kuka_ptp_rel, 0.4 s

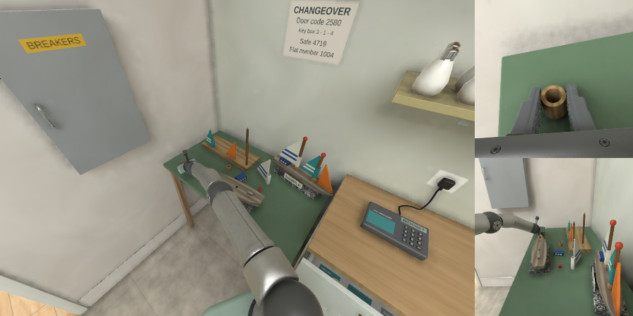R joints -7 94 10 27 91 9 73, 919 190 822, 82 34 -47, 38 -92 0, 26. Torso joints 587. Head -19 41. Camera 12 123 1606, 71 -24 -66, -32 -95 0

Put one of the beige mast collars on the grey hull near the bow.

PTP_REL {A1 2.13, A2 -8.52, A3 3.31, A4 12.01, A5 19.10, A6 -0.81, A7 -22.35}
GRIP(0.0)
